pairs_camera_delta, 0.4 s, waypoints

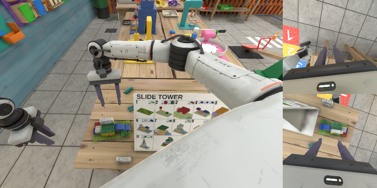R -151 43 571, 3 82 57, -99 9 -8, 70. L -411 202 516, -1 64 77, -35 -72 59, 29. Base. Head -29 50. Camera 611, 0 -64 -77

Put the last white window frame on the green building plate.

R: position x=+97 y=-57 z=+26 rotation rx=+13.5 ry=-1.2 rz=+1.0 | L: position x=+129 y=+19 z=-22 rotation rx=-0.1 ry=+5.6 rz=+6.3 | base forward=+0 left=+0 turn_left=+0.0
